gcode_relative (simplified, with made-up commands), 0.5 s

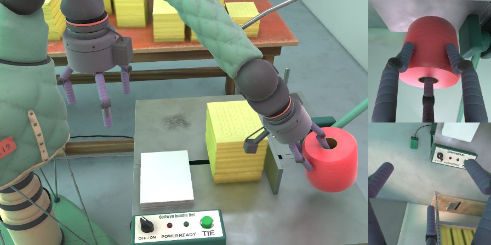R 493 51 317, 0 0 -100, 0 100 0, 102. L 779 367 145, 42 41 -81, -90 33 -29, 54. Camera 954 -261 705, -51 59 -62, 76 65 -1

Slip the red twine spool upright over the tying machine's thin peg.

T2 G91 G1 X-89.9 Y21.9 Z33.7 A10.3 B-8.9 C-3.8 S44.5
